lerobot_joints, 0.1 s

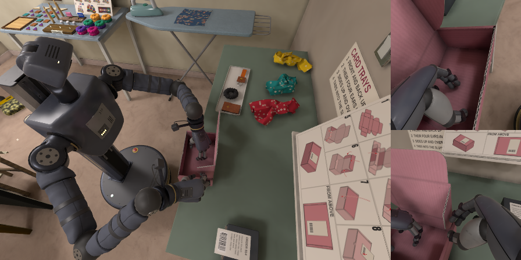R joints 57 40 -32 103 71 -73 47, 588 -127 951, -3 62 -79, 99 14 7, 14, tips 15 32 124, 24 61 125, 7 62 125, -10 40 66, -21 39 60. L joints 64 24 -54 96 67 -87 23, 528 30 826, -28 -2 -96, -75 63 20, 50, tips 15 -15 124, 24 -79 126, 7 -81 126, -10 -40 66, -21 -39 60. Torso joints 533. Base. Camera 678 -343 1605, -19 53 -83, 96 27 -6
{"right_j1.pos": 57.1, "right_j2.pos": 40.4, "right_j3.pos": -32.4, "right_j4.pos": 102.9, "right_j5.pos": 71.1, "right_j6.pos": -72.9, "right_j7.pos": 47.3, "right_grip.pos": 15, "right_thumb_x.pos": 14.6, "right_thumb_y.pos": 32.3, "right_thumb_z.pos": 124.0, "right_index_x.pos": 23.8, "right_index_y.pos": 61.5, "right_index_z.pos": 125.3, "right_middle_x.pos": 6.7, "right_middle_y.pos": 62.0, "right_middle_z.pos": 125.3, "right_ring_x.pos": -9.8, "right_ring_y.pos": 40.0, "right_ring_z.pos": 66.2, "right_little_x.pos": -20.8, "right_little_y.pos": 38.8, "right_little_z.pos": 59.7, "left_j1.pos": 63.7, "left_j2.pos": 24.3, "left_j3.pos": -53.9, "left_j4.pos": 95.9, "left_j5.pos": 67.3, "left_j6.pos": -87.4, "left_j7.pos": 23.4, "left_grip.pos": 52, "left_thumb_x.pos": 14.6, "left_thumb_y.pos": -14.9, "left_thumb_z.pos": 123.9, "left_index_x.pos": 24.0, "left_index_y.pos": -78.9, "left_index_z.pos": 125.6, "left_middle_x.pos": 6.6, "left_middle_y.pos": -81.0, "left_middle_z.pos": 125.7, "left_ring_x.pos": -9.9, "left_ring_y.pos": -40.2, "left_ring_z.pos": 65.7, "left_little_x.pos": -21.5, "left_little_y.pos": -38.8, "left_little_z.pos": 59.7, "t1.pos": 532.6, "forward.pos": 0.0, "left.pos": 0.0, "turn_left.pos": 0.0}

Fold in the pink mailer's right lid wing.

{"right_j1.pos": 57.2, "right_j2.pos": 40.1, "right_j3.pos": -32.5, "right_j4.pos": 102.5, "right_j5.pos": 71.1, "right_j6.pos": -72.8, "right_j7.pos": 47.1, "right_grip.pos": 15, "right_thumb_x.pos": 14.7, "right_thumb_y.pos": 32.6, "right_thumb_z.pos": 124.0, "right_index_x.pos": 23.8, "right_index_y.pos": 61.2, "right_index_z.pos": 125.5, "right_middle_x.pos": 6.7, "right_middle_y.pos": 62.1, "right_middle_z.pos": 124.7, "right_ring_x.pos": -9.6, "right_ring_y.pos": 40.1, "right_ring_z.pos": 66.3, "right_little_x.pos": -20.9, "right_little_y.pos": 38.9, "right_little_z.pos": 59.7, "left_j1.pos": 63.2, "left_j2.pos": 24.1, "left_j3.pos": -54.5, "left_j4.pos": 94.8, "left_j5.pos": 67.9, "left_j6.pos": -88.1, "left_j7.pos": 22.8, "left_grip.pos": 54, "left_thumb_x.pos": 14.7, "left_thumb_y.pos": -14.9, "left_thumb_z.pos": 123.9, "left_index_x.pos": 24.0, "left_index_y.pos": -78.9, "left_index_z.pos": 125.6, "left_middle_x.pos": 5.6, "left_middle_y.pos": -85.0, "left_middle_z.pos": 127.7, "left_ring_x.pos": -9.9, "left_ring_y.pos": -40.1, "left_ring_z.pos": 65.7, "left_little_x.pos": -20.8, "left_little_y.pos": -38.9, "left_little_z.pos": 59.1, "t1.pos": 532.0, "forward.pos": 0.0, "left.pos": 0.0, "turn_left.pos": 0.0}
